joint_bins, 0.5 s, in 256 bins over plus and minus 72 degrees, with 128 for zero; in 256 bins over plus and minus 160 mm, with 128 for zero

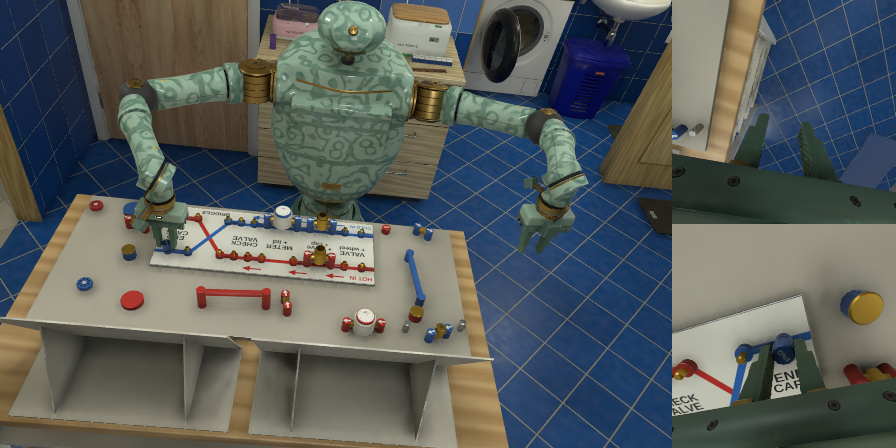R joints 102 67 -96 96 -122 102 1, 505 -399 55, 0 0 -100, -4 -100 0, 24. L joints 121 67 -101 82 139 -123 64, 511 478 173, -1 1 -100, -12 99 1, 34. Torso joints 253. Base. Camera 1433 -48 1045, -73 5 -68, -4 99 11

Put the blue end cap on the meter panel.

118 128 141 128 121 134 231 26 128 128 128 128 128 128 128 80 128 128 128 128
